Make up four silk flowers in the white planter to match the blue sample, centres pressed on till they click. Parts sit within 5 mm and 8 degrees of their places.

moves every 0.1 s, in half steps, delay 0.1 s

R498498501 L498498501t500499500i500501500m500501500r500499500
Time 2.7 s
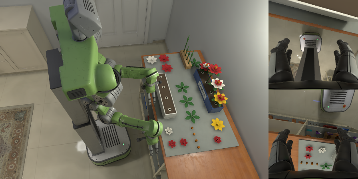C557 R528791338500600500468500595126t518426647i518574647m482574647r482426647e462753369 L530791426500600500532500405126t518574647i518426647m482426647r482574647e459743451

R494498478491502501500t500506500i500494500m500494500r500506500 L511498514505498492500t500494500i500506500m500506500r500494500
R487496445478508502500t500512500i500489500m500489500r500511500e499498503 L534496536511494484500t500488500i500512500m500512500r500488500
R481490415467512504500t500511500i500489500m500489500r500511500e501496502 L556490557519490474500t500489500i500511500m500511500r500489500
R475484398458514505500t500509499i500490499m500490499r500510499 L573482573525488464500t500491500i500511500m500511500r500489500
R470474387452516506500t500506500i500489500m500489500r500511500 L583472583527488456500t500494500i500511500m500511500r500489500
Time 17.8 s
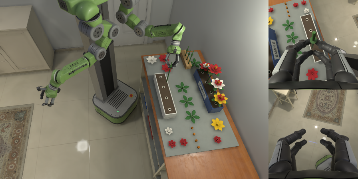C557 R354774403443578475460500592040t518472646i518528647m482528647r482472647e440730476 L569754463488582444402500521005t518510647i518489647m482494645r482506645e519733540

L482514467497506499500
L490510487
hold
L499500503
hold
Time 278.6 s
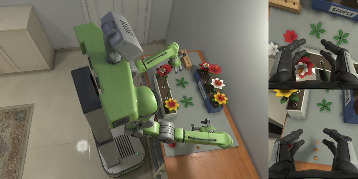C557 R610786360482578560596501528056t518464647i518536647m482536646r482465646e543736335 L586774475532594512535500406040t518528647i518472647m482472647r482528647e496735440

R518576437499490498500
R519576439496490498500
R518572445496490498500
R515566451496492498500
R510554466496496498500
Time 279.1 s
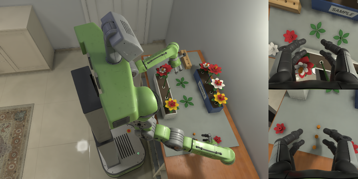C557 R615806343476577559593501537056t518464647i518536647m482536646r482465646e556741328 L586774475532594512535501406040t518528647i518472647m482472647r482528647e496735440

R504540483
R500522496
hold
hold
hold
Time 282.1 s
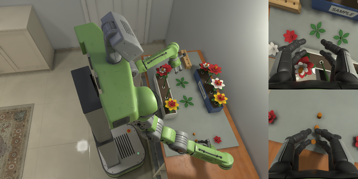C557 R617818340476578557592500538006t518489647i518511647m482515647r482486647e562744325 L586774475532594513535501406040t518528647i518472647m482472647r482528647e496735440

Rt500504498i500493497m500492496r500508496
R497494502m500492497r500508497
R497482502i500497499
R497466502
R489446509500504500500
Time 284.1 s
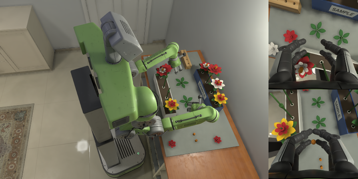C557 R602771396498579561600500503000t518492645i518506644m482514646r482486646e529737343 L586774475532594512535501406040t518528647i518472647m482472647r482528647e496735440

R451462572502516499500
R434472557502514499500
R416492521503510501500
R408510488503508501500
R413522469501506502500
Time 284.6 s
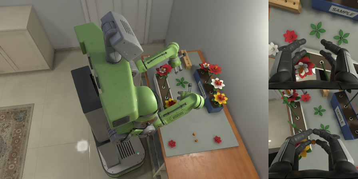C557 R586765409506578562600500490000t518492645i518506644m482514646r482486646e516737342 L586774475532594512535500406040t518528647i518472647m482472647r482528647e496735440

R424526464500504500500
R447528471
R466526483501500502500
R484516493
hold
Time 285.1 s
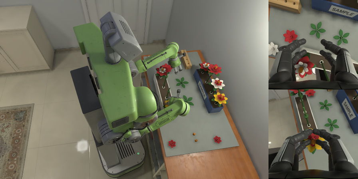C557 R571771403508578562599500487000t518492645i518506644m482514646r482486646e497738335 L585774475532594512535500406040t518528647i518472647m482472647r482528647e496735441

hold
hold
hold
hold
R498500497
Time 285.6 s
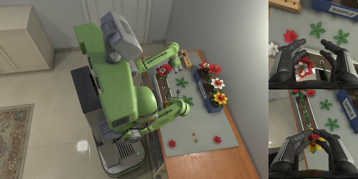C557 R571771403508578562599500487000t518492645i518506644m482514646r482486646e496738334 L586774475532594512535501406040t518528647i518472647m482472647r482528647e496735440

R498502497
hold
hold
hold
R496498509
R497498518
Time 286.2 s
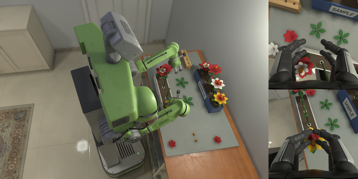C557 R571772402508578562599500487000t518492645i518506644m482514646r482486646e496738334 L586774475532594512535500406040t518528647i518472647m482472647r482528647e496735440

R500500516
R501502509
R499502503
R497504499
R496506498
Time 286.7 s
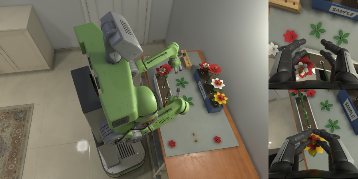C557 R571772406508578562599501487000t518492645i518506644m482514646r482486646e498738334 L586774475532594512535501406040t518528647i518472647m482472647r482528647e496735440

R497508499
R499510498
R499508498
R499504498
hold
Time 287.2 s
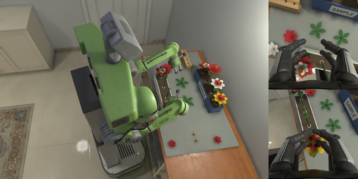C557 R571774405508578562599501487000t518492645i518506644m482514646r482486646e497739334 L586774475532594512535500406040t518528647i518472647m482472647r482528647e496735440

R497500499
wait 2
Rt500501499
R499502498t500497500i500503500m500496498r500504498
Rt500491501i500510502m500503500r500497500
Rt500487501i500515502m500507500r500492500
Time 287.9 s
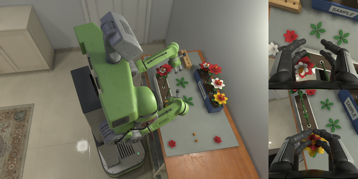C557 R571775405508578562599500487000t518491645i518506644m482514646r482486646e497739334 L586774475532594512535500406040t518528647i518472647m482472647r482528647e496735440

Rt500490502i500513502m500507501r500492501
R497498499t500494501
hold
Rm500501500r500499500
hold
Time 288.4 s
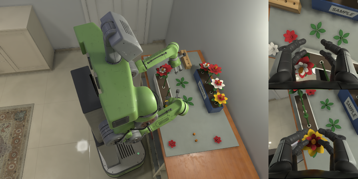C557 R571775405508578562599500487027t518478647i518521646m482522647r482478647e497739334 L586774475532594512535500406040t518528647i518472647m482472647r482528647e496735440

hold
R497484499t500502500i500499500m500498500r500502500
R497470499t500506500i500495500m500494500r500505500
R498470497r500505500
R499476494t500506500i500495500m500494500r500505500
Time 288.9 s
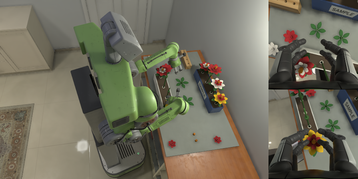C557 R571771405508578562599500487022t518482647i518519647m482519647r482481647e497738334 L586774475532594512535501406040t518528647i518472647m482472647r482528647e496735440

R500482496t500505500i500495500m500494500r500505500
R499488498t500505500i500495500m500494500r500505500
Rt500505500i500495500m500494500r500505500
R497500499t500505500i500495500m500494500r500506500
R497504499t500505500i500495500m500494500r500506500
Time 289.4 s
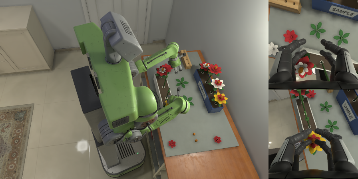C557 R571768405508578562599500487006t518490647i518512647m482510647r482488647e498737335 L586774475532594512535500406040t518528647i518472647m482472647r482528647e496735440

R497506499t500505500i500495500m500495500r500506500
R497506499t500504500i500495500r500505500
R499506498t500504498i500495498m500494497r500506497
R499508498t500513493i500481491m500480490r500519490
R499508498t500508497i500489495m500488495r500511495
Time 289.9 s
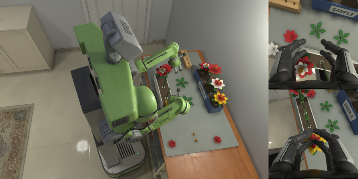C557 R571770405508578562599500487000t518495647i518507647m482506647r482493647e497737334 L586774475532594512535500406040t518528647i518472647m482472647r482528647e496735440

R497506499t500504499i500494498m500493498r500506498
R498506501t500503499i500495498m500494498
R498508501t500503498i500496498m500495497r500505498
R497512499t500503498i500496498
R496516498r500506497
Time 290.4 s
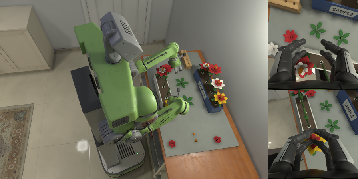C557 R571772405508578562599500487000t518495647i518507647m482505646r482493647e497738334 L586774475532594512535500406040t518528647i518472647m482472647r482528647e496735440

R496518498i500495498m500495498
R496522498
R496524498
Rr500506498
R496522498m500496499
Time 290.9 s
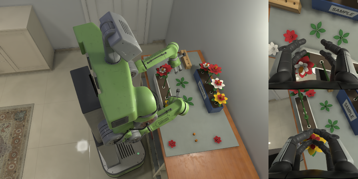C557 R571772405509577563599499487000t518495646i518507647m482504645r482492647e497738334 L585774475532594512535500406040t518528647i518472647m482472647r482528647e496735440

R497518499t500503498i500496498
R497512499
R497506499
R497500499
R497494499
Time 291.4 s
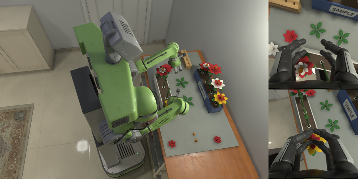C557 R571772405508578562599500487000t518495646i518507646m482504645r482492647e497738334 L585774475532594512535500406040t518528647i518472647m482472647r482528647e496735440

R497488499t500502499m500497499
R497482499
R496478498
hold
R499494498
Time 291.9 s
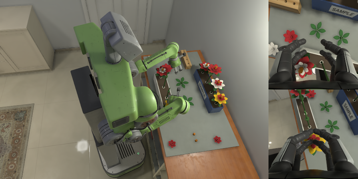C557 R571768405508578562599500487000t518494646i518507646m482505646r482492647e497737334 L586774475532594512535500406040t518528647i518472647m482472647r482528647e496735440

hold
Rr500505497
R499500503m500497499r500504498
R510502517500502500500t500496500i500503500m500504500r500498499
R524506535500504500500t500485500i500513500m500515500r500487500
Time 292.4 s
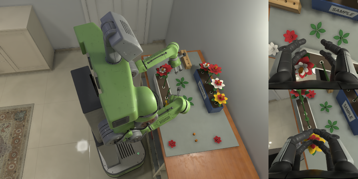C557 R571768405508578562599500487000t518494646i518507646m482505646r482492646e498737335 L586774475532594512535501406040t518528647i518472647m482472647r482528647e496735440

R540514550500504500500t500479500i500520500m500522500r500480500
R554522561500506500500m500519501
R560534564499510498500
R564544559501510497500t500498500m500504500
R565554552502510499500i500501500r500499500
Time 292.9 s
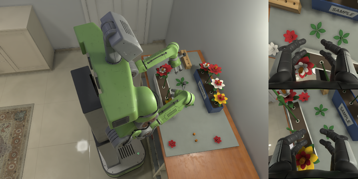C557 R585775420511579561598501481038t518473646i518527646m482527647r482473646e512740341 L586774475532594513535501406040t518528647i518472647m482472647r482528647e496735440

R565560545502512499500
R562568537501512497500t500501500m500499500r500501500
R559574527501510497500i500499500
R556580519501508497500
R554584512501508497500m500499500r500501500
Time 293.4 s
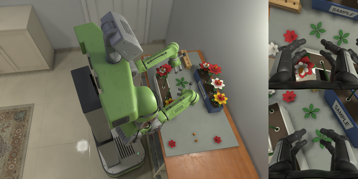C557 R602793431515579560596501473037t518474646i518527646m482527647r482473646e526744350 L586774475532594513535501406040t518528647i518472647m482472647r482528647e496735440

R546582507501508497500
R540574504501508497500
R527558502
R514542501
R503524498
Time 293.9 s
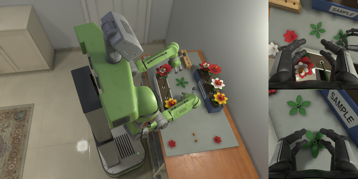C557 R613812433519578559595501469037t518474646i518526646m482526647r482474646e535748356 L586774475532594512535501406040t518528647i518472647m482472647r482528647e496735440

hold
hold
hold
R499512498t500502500i500498500m500497500r500502500
R501524497t500508500i500492500m500492500r500508500
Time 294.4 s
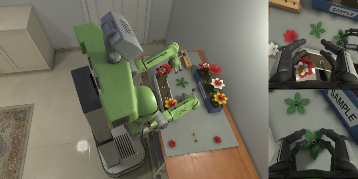C557 R613814433520578559595500468037t518474646i518526646m482526647r482474646e536749356 L586774475532594512535500406040t518528647i518472647m482472647r482528647e496735440

R501524497t500511500i500489500m500488500r500511500
R499514498t500511500i500489500m500488500r500512500
R499506498t500501500i500498500m500498500r500502500
R497504499t500503499i500495498m500495498r500505498
hold
